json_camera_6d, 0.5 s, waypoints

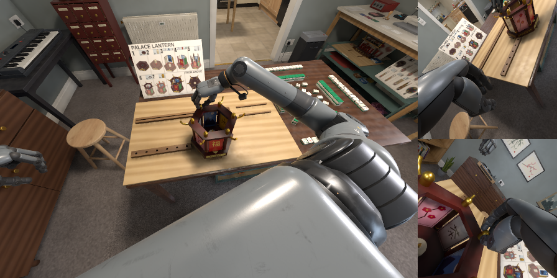R -33 -151 615, -31 39 87, -93 6 -36, 7, tips 16 35 123, 25 60 125, 6 58 124, -14 43 57. L -494 98 390, 0 53 85, -46 75 -47, 20, tips 16 -29 123, 25 -65 124, 6 -65 125, -13 -40 66. Base. Head -27 58. Camera 646, 0 -54 -84
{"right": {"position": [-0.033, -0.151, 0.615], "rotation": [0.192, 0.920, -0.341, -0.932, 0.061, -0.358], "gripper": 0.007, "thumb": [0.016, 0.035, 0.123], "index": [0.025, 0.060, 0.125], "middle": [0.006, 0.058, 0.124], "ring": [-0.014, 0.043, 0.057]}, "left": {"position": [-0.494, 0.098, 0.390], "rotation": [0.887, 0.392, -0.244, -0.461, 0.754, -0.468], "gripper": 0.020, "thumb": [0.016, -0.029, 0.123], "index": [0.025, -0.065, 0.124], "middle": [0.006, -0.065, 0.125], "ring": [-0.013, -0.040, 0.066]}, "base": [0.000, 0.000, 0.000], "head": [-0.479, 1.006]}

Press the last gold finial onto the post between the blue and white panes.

{"right": {"position": [-0.033, -0.154, 0.610], "rotation": [0.193, 0.921, -0.339, -0.932, 0.064, -0.356], "gripper": 0.000, "thumb": [0.020, 0.064, 0.110], "index": [0.024, 0.043, 0.118], "middle": [0.006, 0.045, 0.118], "ring": [-0.014, 0.043, 0.056]}, "left": {"position": [-0.494, 0.098, 0.389], "rotation": [0.887, 0.392, -0.244, -0.461, 0.754, -0.468], "gripper": 0.020, "thumb": [0.016, -0.029, 0.123], "index": [0.025, -0.064, 0.124], "middle": [0.006, -0.065, 0.125], "ring": [-0.013, -0.041, 0.066]}, "base": [0.000, 0.000, 0.000], "head": [-0.479, 1.006]}
